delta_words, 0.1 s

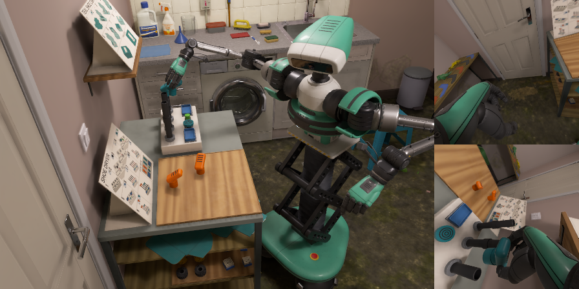R -271 812 1684, -55 84 3, -7 -1 -100, 40, tips 14 18 124, 21 72 126, 4 73 126, -12 66 122, -27 68 110. L 390 888 845, -12 98 16, 80 0 60, 29, tips 15 -16 125, 15 -77 126, 7 -44 74, -10 -41 66, -21 -39 59. Base. Camera 1118, -3 58 81, 100 6 0

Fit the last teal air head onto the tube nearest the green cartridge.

R left 32 down 8 away 25 ccw 5 tipright 3 close 15t501511498i500494499m500496499r500501500l499501500 L right 0 open 1t500500500m500500500r500500500l500500499 B500500500
